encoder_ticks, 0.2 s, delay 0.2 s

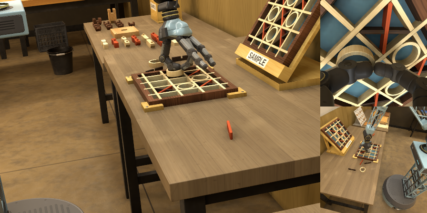R joints 6 47 -4 112 -32 19 71, 666 -160 52, 5 -23 -97, 64 -73 21, 0, tips 0 -13 158, 30 108 169, 0 10 161, -30 109 169. Torso joints 623. Camera 142 -1736 508, 25 91 -34, 95 -29 -9
2117,2579,2004,3323,1681,2264,2858,0,0,-13,158,30,108,169,0,10,161,-30,109,169,623

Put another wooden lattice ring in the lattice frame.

2102,2590,1991,3322,1670,2260,2876,0,0,-11,157,30,108,169,0,5,159,-30,115,164,623
